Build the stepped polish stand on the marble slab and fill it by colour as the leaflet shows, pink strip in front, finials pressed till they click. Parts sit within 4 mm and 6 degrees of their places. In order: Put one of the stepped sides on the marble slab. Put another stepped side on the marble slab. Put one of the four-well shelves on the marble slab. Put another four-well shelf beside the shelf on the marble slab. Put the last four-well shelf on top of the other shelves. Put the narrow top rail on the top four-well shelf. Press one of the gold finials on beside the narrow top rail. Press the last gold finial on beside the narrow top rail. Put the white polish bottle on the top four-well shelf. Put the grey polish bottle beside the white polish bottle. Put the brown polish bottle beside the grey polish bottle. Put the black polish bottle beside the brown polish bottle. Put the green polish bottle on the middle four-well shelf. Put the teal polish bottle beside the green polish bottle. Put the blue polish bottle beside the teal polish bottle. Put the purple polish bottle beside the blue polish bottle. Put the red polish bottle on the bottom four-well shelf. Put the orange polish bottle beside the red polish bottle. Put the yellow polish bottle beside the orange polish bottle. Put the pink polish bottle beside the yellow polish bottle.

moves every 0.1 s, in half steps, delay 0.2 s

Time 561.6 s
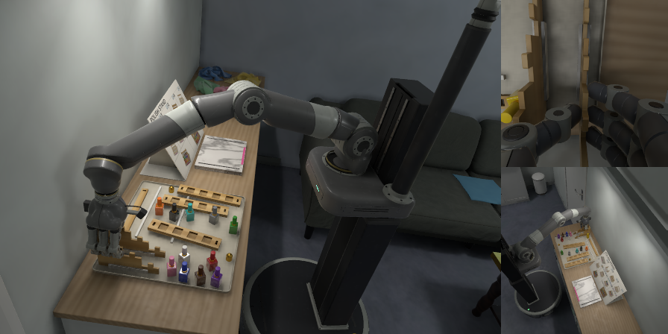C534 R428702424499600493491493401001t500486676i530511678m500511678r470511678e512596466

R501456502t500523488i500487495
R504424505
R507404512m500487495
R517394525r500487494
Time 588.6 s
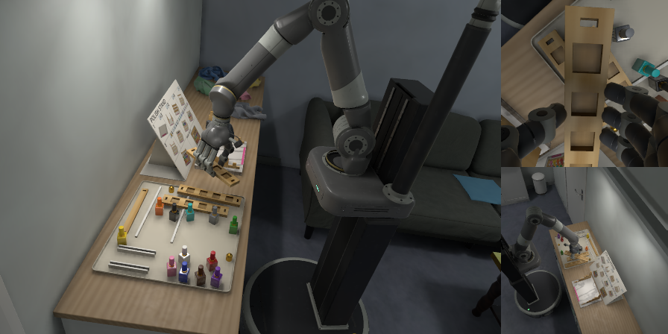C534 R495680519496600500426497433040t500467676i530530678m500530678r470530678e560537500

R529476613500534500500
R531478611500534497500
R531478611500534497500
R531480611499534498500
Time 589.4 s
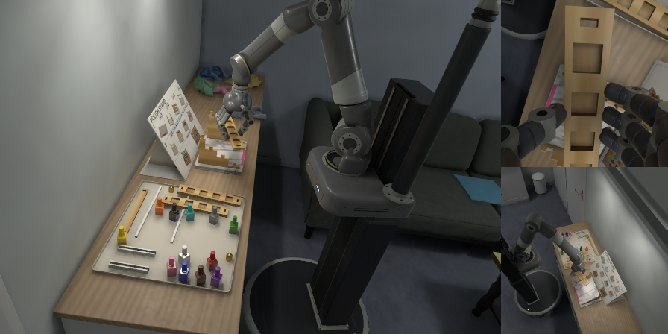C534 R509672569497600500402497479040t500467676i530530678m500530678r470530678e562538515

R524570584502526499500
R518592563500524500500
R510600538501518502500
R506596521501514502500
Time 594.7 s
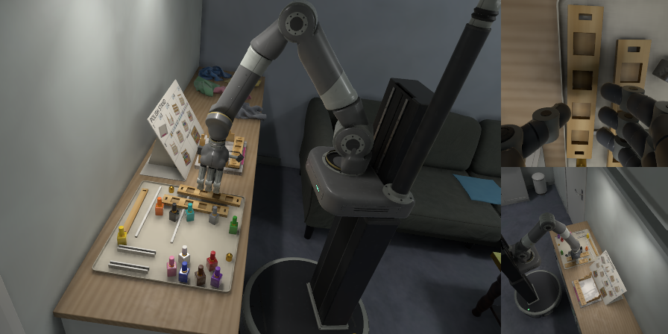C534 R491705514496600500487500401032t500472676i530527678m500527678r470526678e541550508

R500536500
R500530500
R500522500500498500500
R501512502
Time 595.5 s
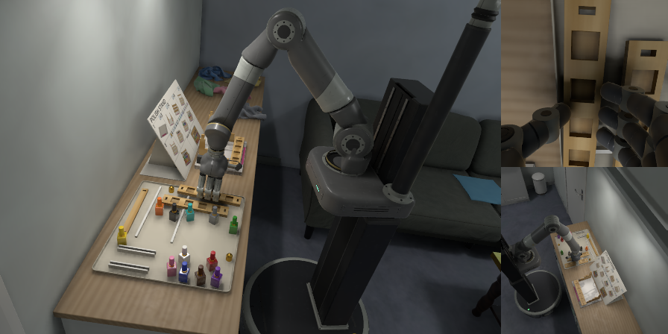C534 R491714515496600500488500401031t500472676i530527678m500527678r470526678e535555509

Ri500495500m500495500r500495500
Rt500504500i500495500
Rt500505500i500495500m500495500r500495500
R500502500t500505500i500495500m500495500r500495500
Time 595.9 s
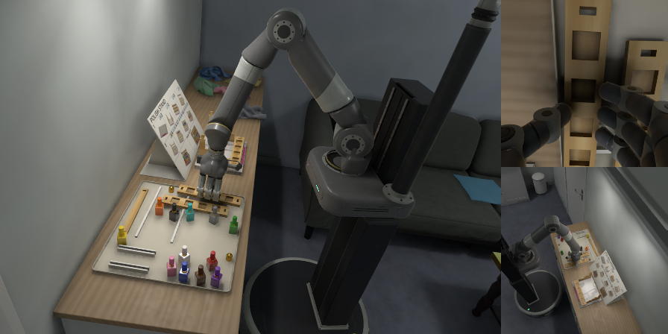C534 R491714515496600500488500401026t500474676i530524678m500524678r470523678e535555509

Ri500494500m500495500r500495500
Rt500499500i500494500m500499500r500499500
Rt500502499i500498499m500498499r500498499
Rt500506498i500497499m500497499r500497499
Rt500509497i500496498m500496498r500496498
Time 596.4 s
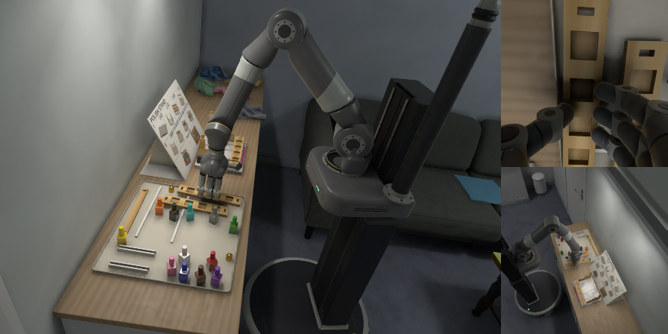C534 R491714515496600500488500401022t500475676i530520679m500520678r470520678e535555510

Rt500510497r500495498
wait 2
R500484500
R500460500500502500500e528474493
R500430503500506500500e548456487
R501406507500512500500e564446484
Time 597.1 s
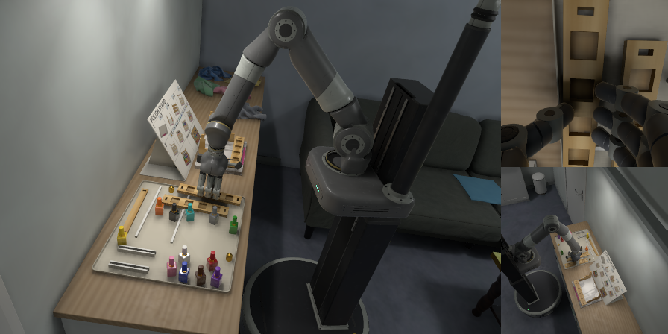C534 R491708515496600500487500401015t500480675i530518678m500518677r470518677e538552509

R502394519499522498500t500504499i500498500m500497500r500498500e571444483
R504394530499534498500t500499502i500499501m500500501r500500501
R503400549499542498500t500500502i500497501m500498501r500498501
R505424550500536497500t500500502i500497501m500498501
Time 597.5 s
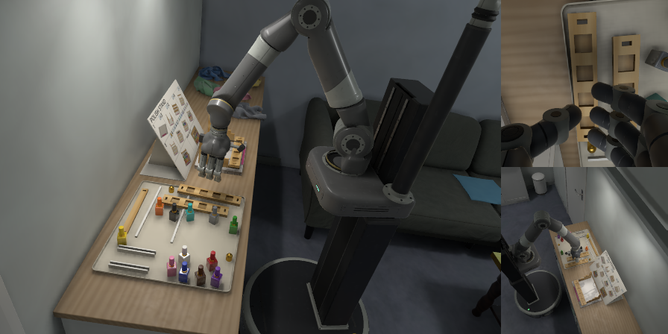C534 R492685520496600501467499406009t500484674i530516678m500516677r470516677e553540505

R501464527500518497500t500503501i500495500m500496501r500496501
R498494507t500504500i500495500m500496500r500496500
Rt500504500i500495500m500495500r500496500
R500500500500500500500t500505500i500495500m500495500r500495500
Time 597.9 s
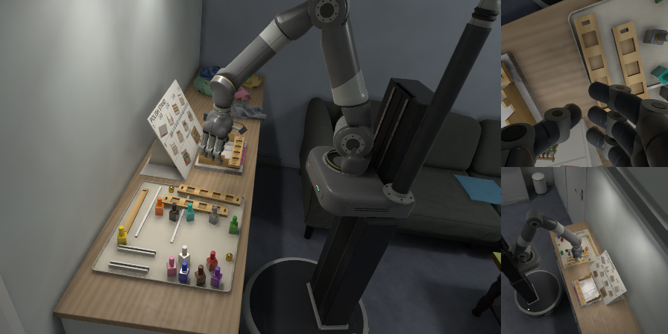C534 R492678525497600501456500410003t500486676i530511678m500512678r470512678e559537504

Rt500504500m500495500r500495500
Rt500501500i500499500m500500499r500499500
R499504496500512500500t500496500i500504500m500504500r500505500
R498508491500528500500t500485501i500516501m500510500r500517501
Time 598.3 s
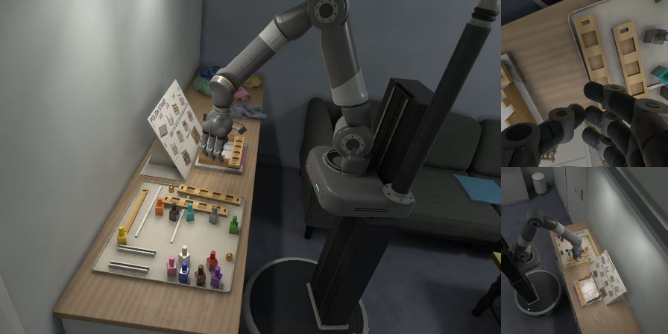C534 R492678525497600501454500411000t500489676i530507678m500510678r470508678e559537504

R495512484499540498500t500476500i500524500m500517500r500520500
R494518479499548498500t500476500i500519500m500523500r500523500
R494522477499554498500i500517499
R497522477499560498500
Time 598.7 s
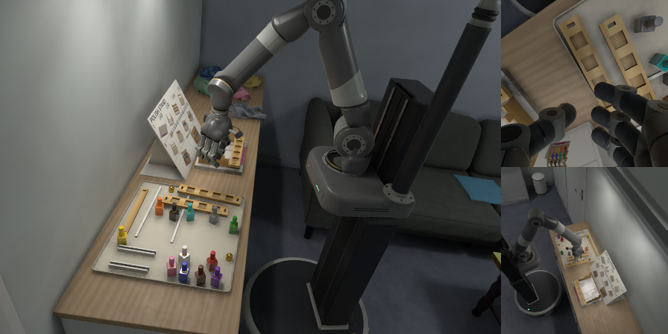C534 R491681522498600501432499427031t500470677i530527678m500525678r470527678e556538502

R495520478498562501500
R494520479498560501500
R496520480497560500500
R494518479498560501500
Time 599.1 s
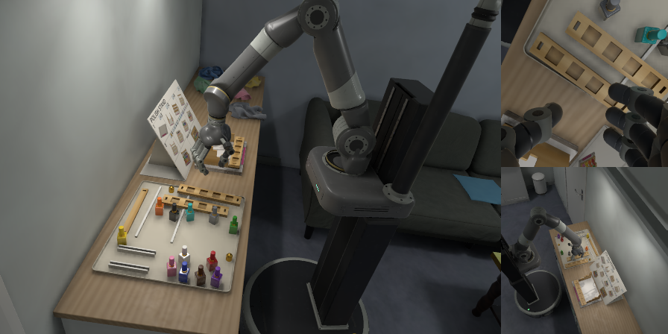C534 R490686517499600501406499465051t500462676i530536678m500536678r470536678e551541497

R494516479498560501500
R496518480498562501500
R496518480498562501500
R498518481498560501500
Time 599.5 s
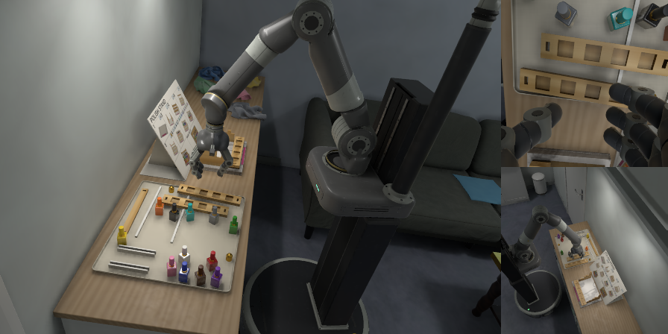C534 R489690512499600500402499519051t500461676i530536678m500536678r470536678e548543492

R495518481498560501500
R495518481497560503500
R496518480498560501500
R496518480500562503500
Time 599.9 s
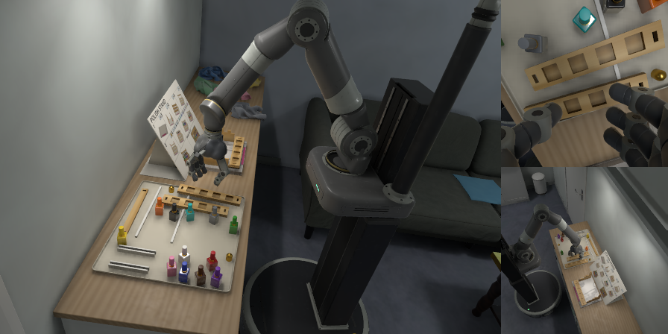C534 R488694508498600499421499562051t500461676i530536678m500536678r470536678e544545486

R494518479500560503500
R495520478500560503500
R494520477500562503500
R495522475500560503500
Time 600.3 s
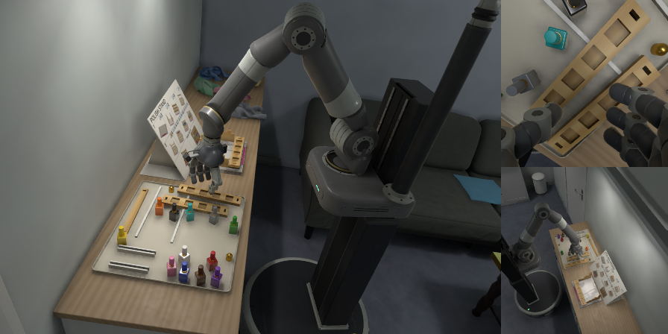C534 R487699503496600501458498591051t500461676i530536678m500536678r470536678e541549479

R495522478500556503500
R495526481501552502500
R496524485501542502500
R498522491501528502500e489520473
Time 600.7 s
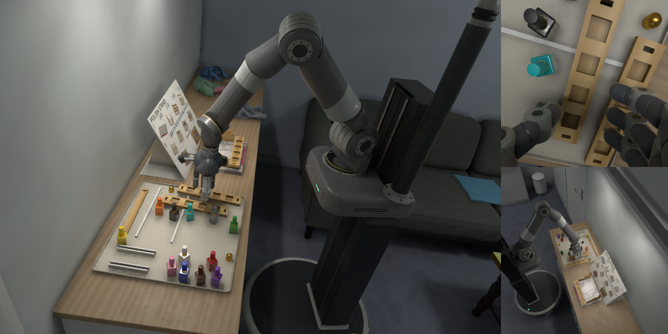C534 R486703499496600502496497600051t500461676i530536678m500536678r470536678e538554469

R500514497500514500500e493512485
Re497504497
hold
hold
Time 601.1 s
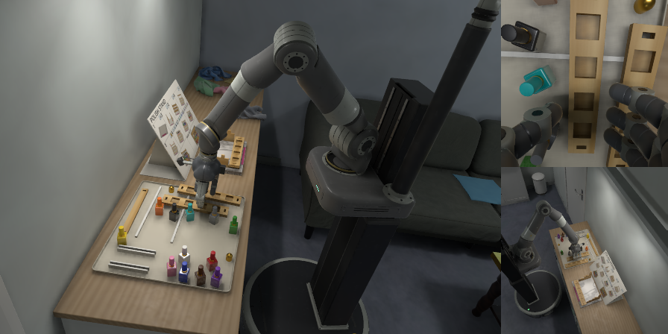C534 R486707498496600503509497600051t500461676i530536678m500536678r470536678e537557466

R501514502
R500528500
R498538501
R500540500
R500534500
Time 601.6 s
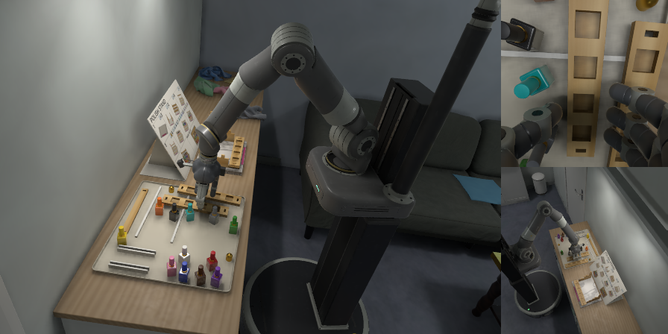C534 R486711498496600503509497600051t500461676i530536678m500536678r470536678e533560467

R497524500
R498512501
hold
hold
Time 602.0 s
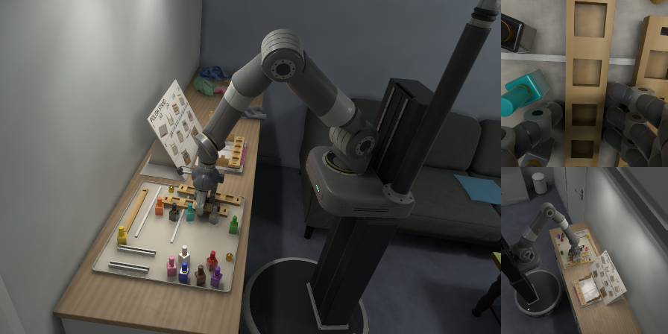C534 R485718498496600503509497600051t500461676i530536678m500536678r470536678e529563468

hold
Rt500505500i500496500m500495500r500496500
R499502498t500506500m500494500r500495500
Ri500496500r500495500
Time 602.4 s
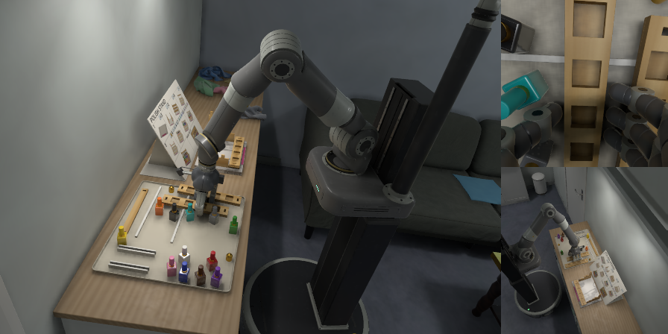C534 R485718498496600503509497600050t500462676i530536678m500536678r470536678e529563468

Rt500506500i500496501m500494500r500495500
Rt500501500i500496501m500500499r500499500
R501502502i500499500
Rt500511497i500496499m500494499r500495499
R500498500t500520493i500492497m500489497r500490497
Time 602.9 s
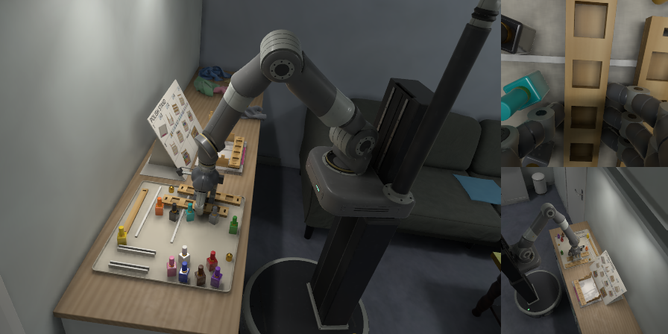C534 R485718498496600503509497600043t500465677i530532679m500532678r470532678e529563468

R500482500t500528490i500487496m500485496r500486496
R501458502500498500500t500526491r500486496
R502430509500492500500m500485496
R504410520500484500500
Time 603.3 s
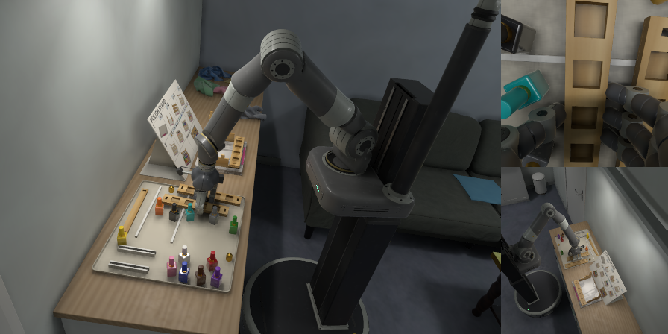C534 R485715498496600503509497600040t500468676i530531678m500531678r470531678e532560468

R508408545500474500500
R511418571500466497500
R513440595500460497500
R514462607500456497500
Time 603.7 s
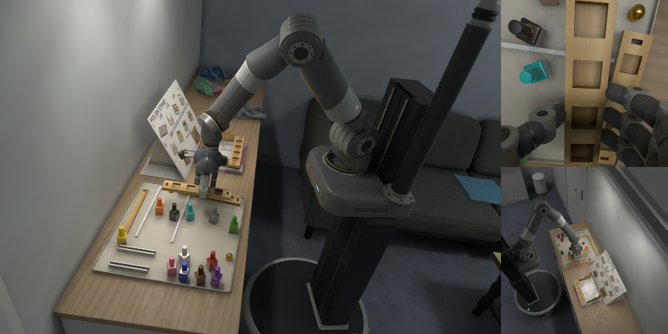C534 R487694507495600502490497599040t500468676i530531678m500531678r470531678e543548474

R518474614500454497500
R518478614500452497500
R518480614502452499500
R518482614502452499500
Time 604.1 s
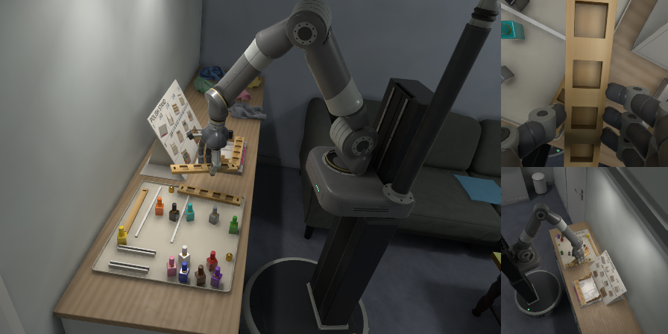C534 R490688528496600501460497592040t500468676i530531678m500531678r470531678e546544491

R518482614502450499500
R518482614502450499500
R519482613502450499500
R519482613502452499500
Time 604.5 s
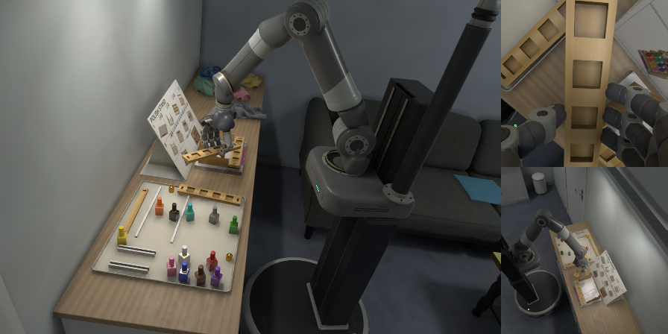C534 R494684554497600500428497570040t500468676i530531678m500531678r470531678e547545507

R518482614502454499500
R518486611502454499500e499520562
R517504610503458500500e494530566
R516528603501462502500e491540572
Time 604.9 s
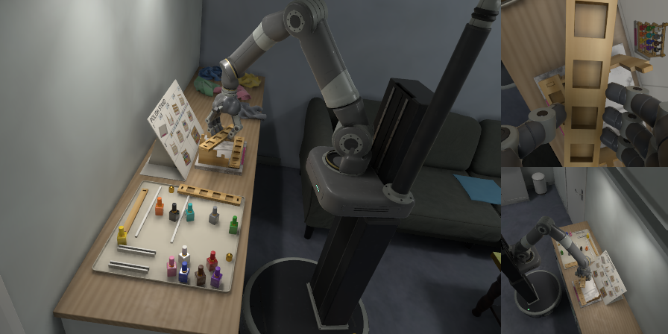C534 R498680579498600500408498539040t500468676i530531678m500531678r470531678e547549522

R513556577501468502500
R508576548503474500500
R504568520503484500500
R501546504
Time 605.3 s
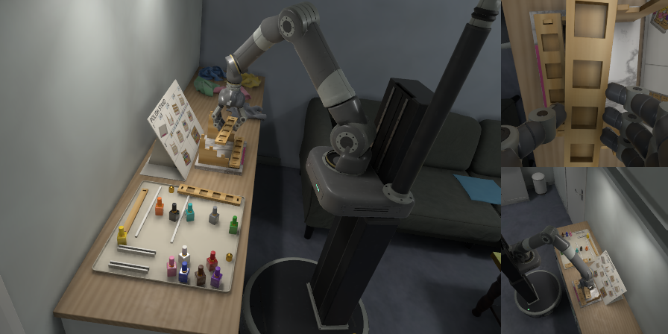C534 R502689599498600499401498512040t500468676i530531678m500531678r470531678e544559536

R500522500
hold
hold
hold
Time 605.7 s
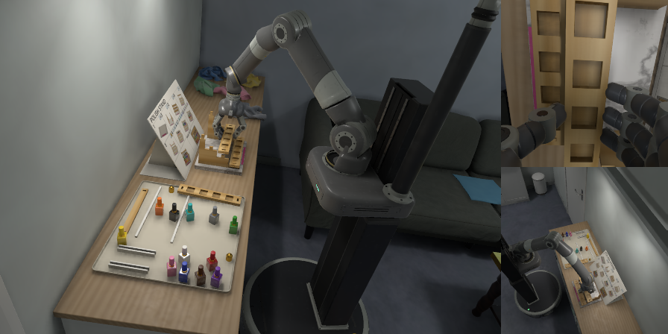C534 R502698601498600500400498507040t500468676i530531678m500531678r470531678e543562539

hold
R500504497500498503500
R499510496
R500510497
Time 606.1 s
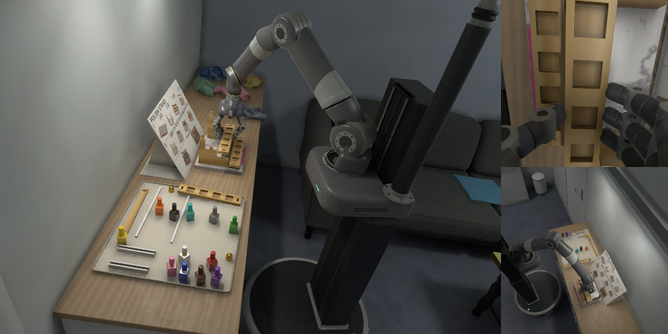C534 R502698600497600500400497507040t500468676i530531678m500531678r470531678e543562539

R499508498
R499506498
R500506500
R500506500
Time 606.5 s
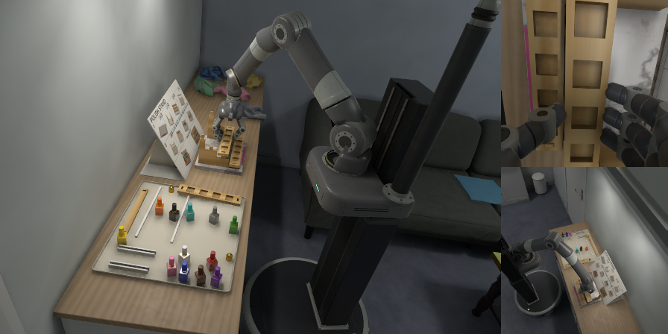C534 R502700600496600500400496506040t500468676i530531678m500531678r470531678e543563540

R500506500
hold
hold
hold
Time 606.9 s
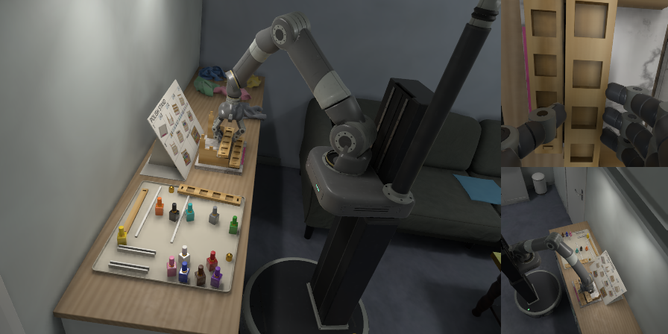C534 R502701600496600500400496506040t500468676i530531678m500531678r470531678e542563540

R500504500
R500510500i500486496m500486497r500486496
R500512500
R502510499
R502506499
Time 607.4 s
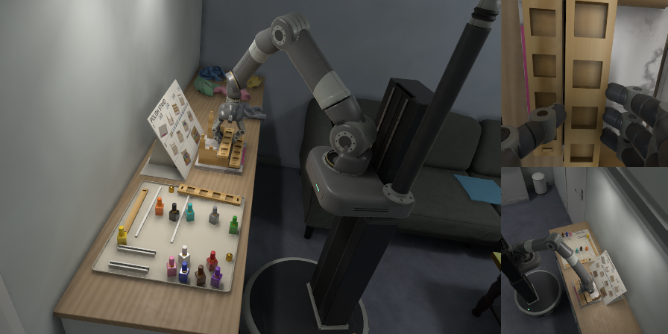C534 R502703600496600500400496506040t500467676i530531678m500531678r470531678e542564541

R500504500
hold
hold
Rt500519494i500490497m500489497r500489497
R500500500t500506498i500497499m500496499r500496499
